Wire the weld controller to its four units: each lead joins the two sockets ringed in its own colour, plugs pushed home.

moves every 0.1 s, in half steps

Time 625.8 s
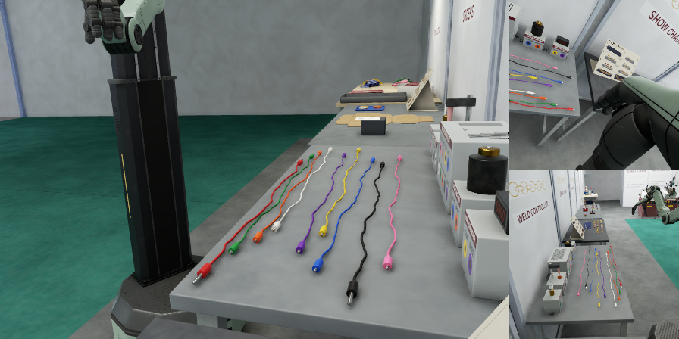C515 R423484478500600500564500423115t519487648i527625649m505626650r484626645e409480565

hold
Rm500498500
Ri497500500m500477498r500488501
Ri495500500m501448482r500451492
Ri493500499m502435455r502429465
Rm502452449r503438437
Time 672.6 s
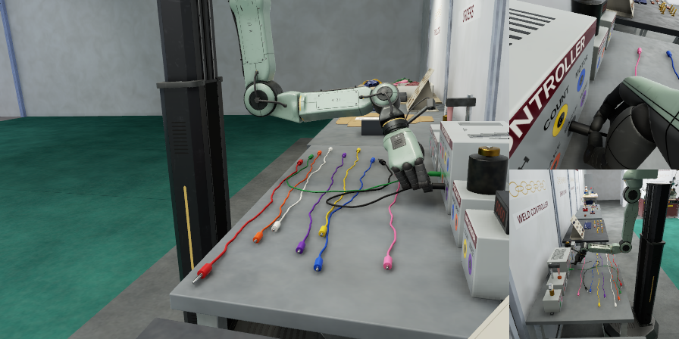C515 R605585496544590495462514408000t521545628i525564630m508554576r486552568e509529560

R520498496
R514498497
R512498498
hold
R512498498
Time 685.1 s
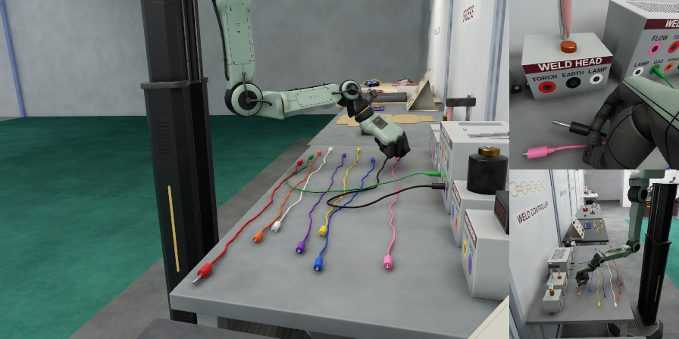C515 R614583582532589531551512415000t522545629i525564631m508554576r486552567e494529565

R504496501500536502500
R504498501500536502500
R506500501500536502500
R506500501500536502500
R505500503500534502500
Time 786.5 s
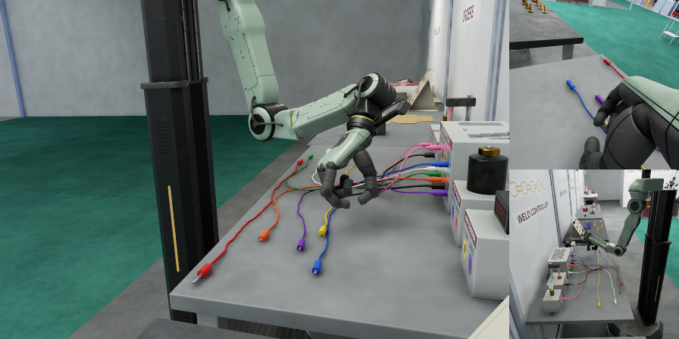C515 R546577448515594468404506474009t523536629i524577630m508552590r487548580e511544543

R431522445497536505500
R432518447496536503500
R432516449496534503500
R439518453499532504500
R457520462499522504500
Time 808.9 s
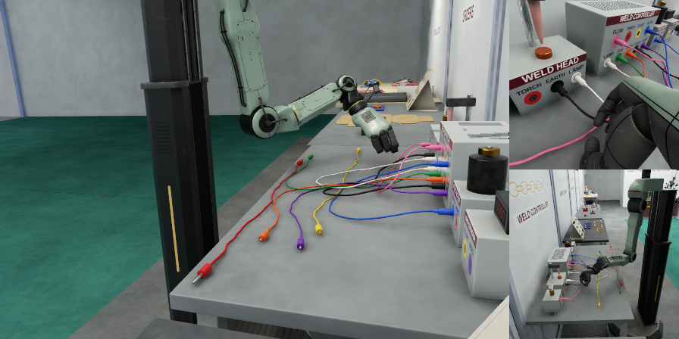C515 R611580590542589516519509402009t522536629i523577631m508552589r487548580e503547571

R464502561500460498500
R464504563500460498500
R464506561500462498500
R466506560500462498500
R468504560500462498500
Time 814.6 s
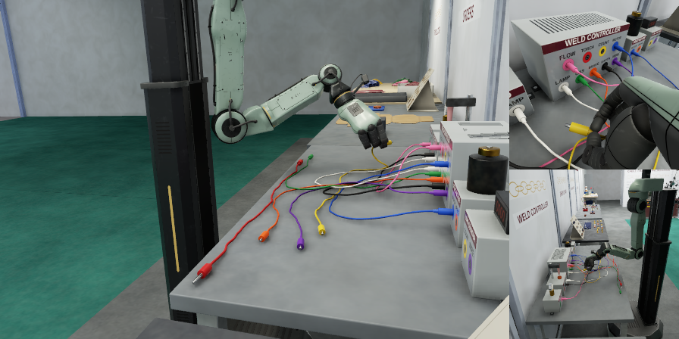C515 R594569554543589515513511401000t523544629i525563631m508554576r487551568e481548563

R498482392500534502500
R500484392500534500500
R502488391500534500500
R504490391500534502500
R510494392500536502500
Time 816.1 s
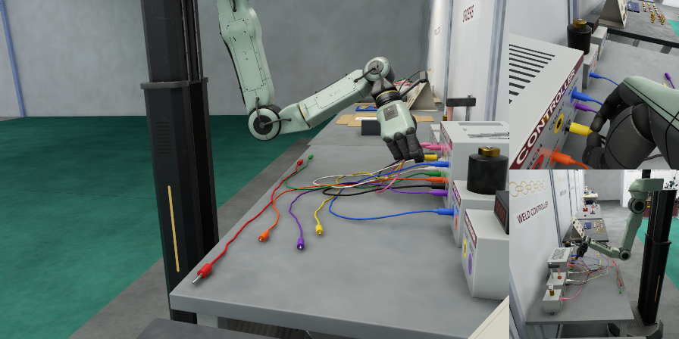C515 R603568503544590495461513409000t522544629i525564631m508554577r487551568e510547559

Rm500499504
R506502499500502500500r500499502
R509504496
R513502495
R515500495
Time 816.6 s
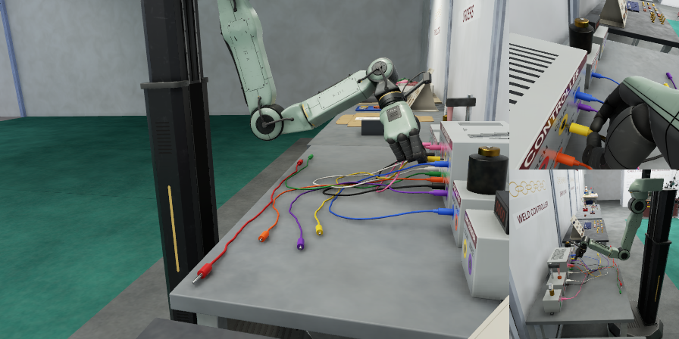C515 R605568502543590494460513409000t522544629i525564631m508553580r487550571e512546559

R513498495
R511498496
R513498495i501496498m500500499
R515500495t501505498i501495497m500500498r500501499
R515500495t501506497i501494497m500501497r500501498
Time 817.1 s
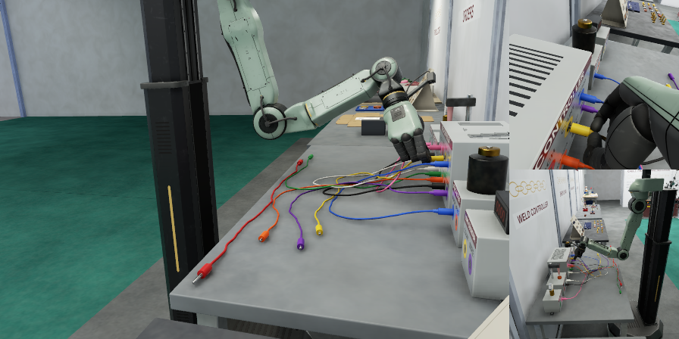C515 R607568502543590494460513409000t521544629i525564631m508553579r487551570e514546558

R518498496
R520498496t502507497i502493497m500501498r500501498
R519498494
R520496496500500498500
hold
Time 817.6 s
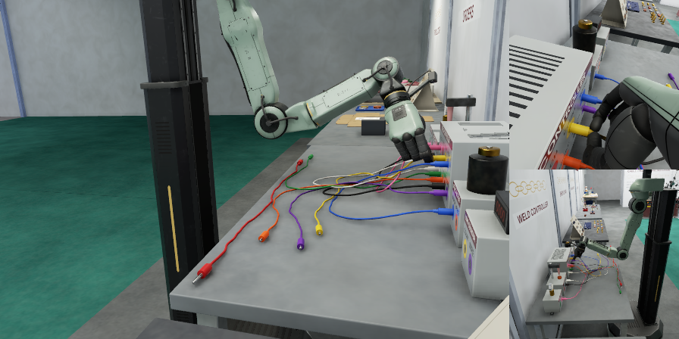C515 R607568502543590494459513410000t522544629i526564631m508554576r487552568e515545558

R516498497i500493496
R512500498
R509500496
hold
hold
R504500499t502506497i501495497m500500501
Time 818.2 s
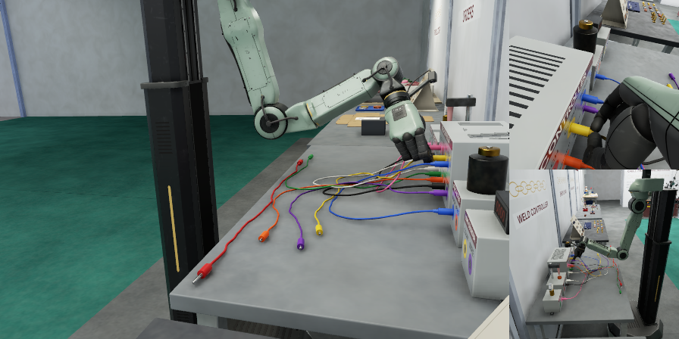C515 R608568502544590494460513409000t521544629i525564630m508554576r487552568e515545558

R500500502t501500499i500502499m500501504r500498505
Rt501494500i499510500m500497508r500497509
Rt501492501i499513500m499498511r500499508
Rt500492501i498511501r500499507
Rt500496500i499505500m500501506r500499504
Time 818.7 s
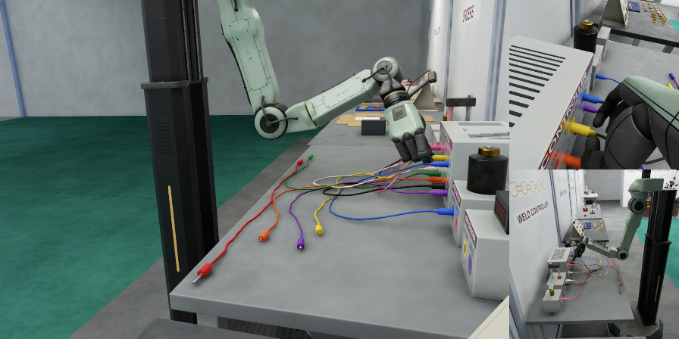C515 R608568502544590494460513409007t522537629i524576630m508552587r487550577e514546558

R498498500
R490490502
R478480501500504500500
R458480494500514500500
R444490485500524500500
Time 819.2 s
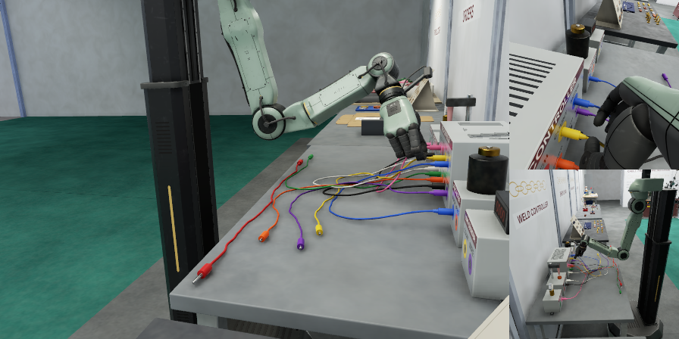C515 R602565501544590492456513411010t522536629i523577630m508553590r487548579e512546558

R438506476500530500500
R436520468500536500500
R431524465500538500500
R430522466500536500500
R428520466498536500500
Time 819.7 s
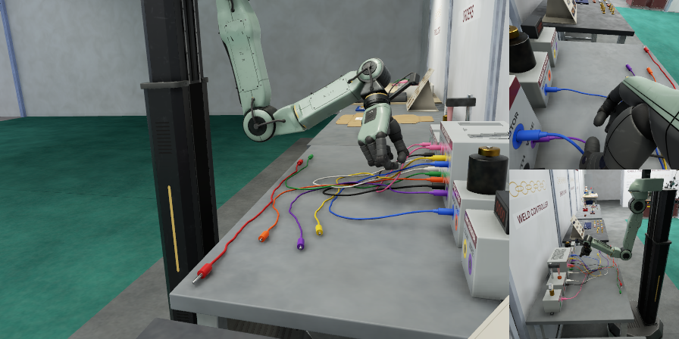C515 R584569492540589478430514430010t522536629i523577630m508553590r487548579e506547559

R426520466498538500500
R425518464498538500500
R427518464498538500500
R430520466498536500500
R430520466498536502500
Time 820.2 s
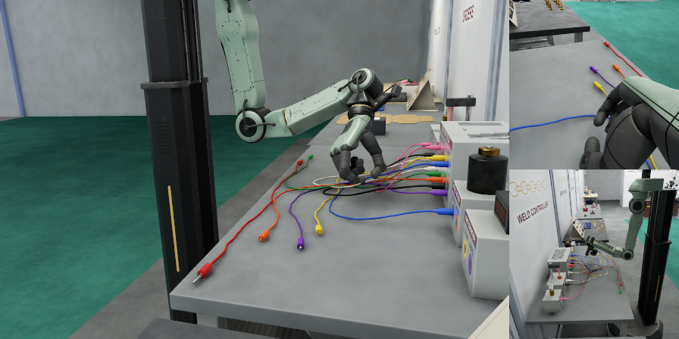C515 R563574482530588465410514458010t522536629i523577630m508553590r487548579e501548559

R430522466498538502500
R431522465498538500500
R431520463498538500500
R429518464500536500500
R436520466500534502500
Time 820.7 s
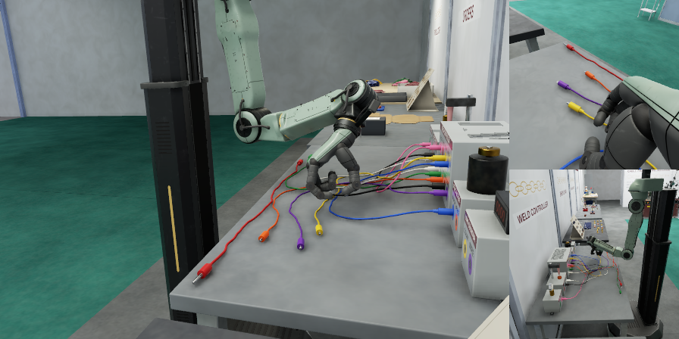C515 R543580472516588456401514492010t522536629i523577630m508553590r487548579e500548557

R446520468498532502500
R466518474499526504500
R485514485499516506500
R496508493499508506500
hold
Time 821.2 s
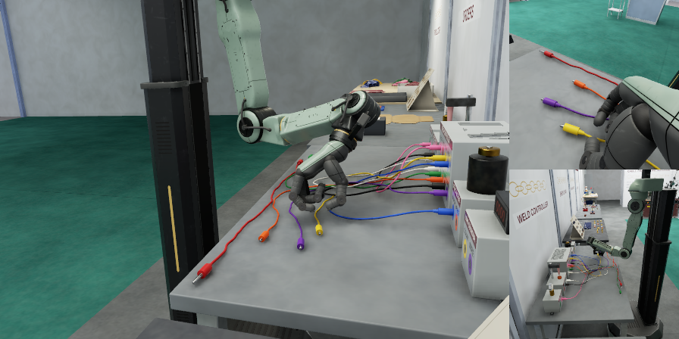C515 R534584466504588453401511512010t522536629i523577630m508553590r487548579e503547553

hold
hold
hold
R497502495500492502500
R494502489501484504500
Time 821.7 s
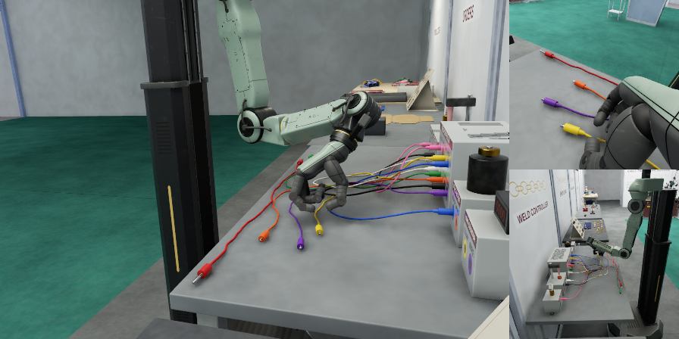C515 R534584466504588453401510510010t522536629i523577630m508553590r487548579e503547553

R490506484501476506500
R488510480500472508500
R488522482499474506500
R492530489499480504500
R497530495
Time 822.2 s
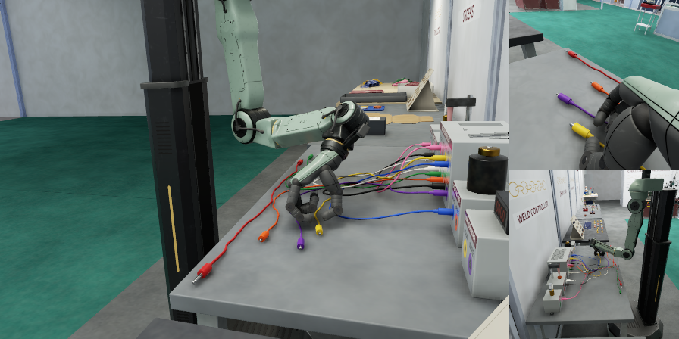C515 R531589461509589456401504488010t522536629i523577630m508553590r487548579e498548557

R500526498
R500516500
hold
Ri500500501
Rr500500501
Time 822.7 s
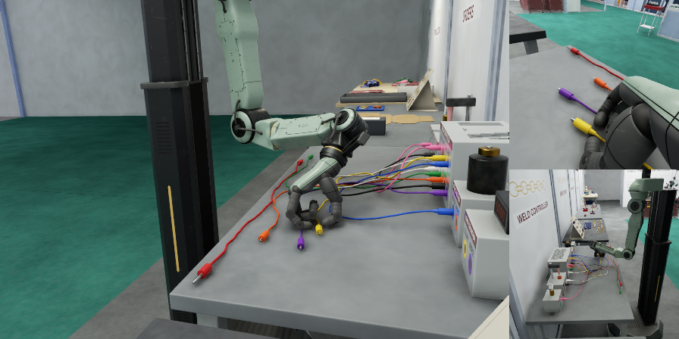C515 R531592461509589455401503487010t522536629i524577630m508553590r487548579e498548558

Rt500502500i500499501
Rt500505500i500496500
Ri500495500
hold
Ri501495500
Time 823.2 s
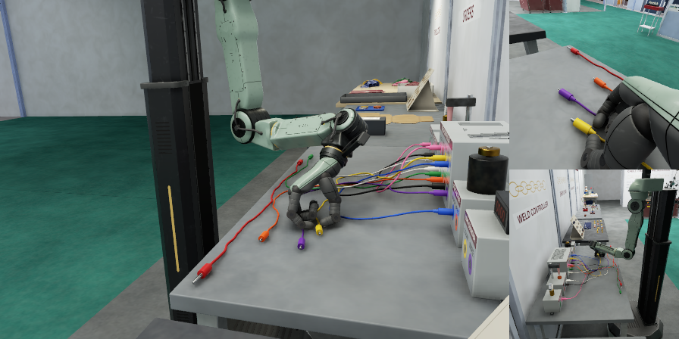C515 R531592461509589455401503487003t522540629i524573630m508553590r487548580e498548558

Ri501495500
Rt500501500
Rt500503500i500495500
Rt500504500i500495500
Rt500504500
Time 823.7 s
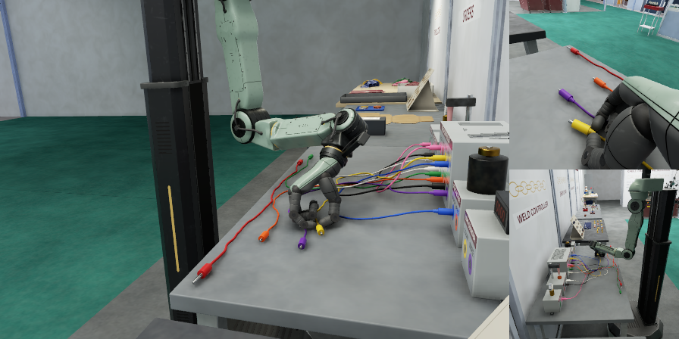C515 R531592461509589455401503487000t522543629i525567631m508553590r487548580e498548558

Rt500504500i501495500
Rt500499500i500499500
Rt500502498i501497498m500500499r500500499
Rt500505497i501495497m500499496r500500497
R500502500t500507497i501493497r500500496
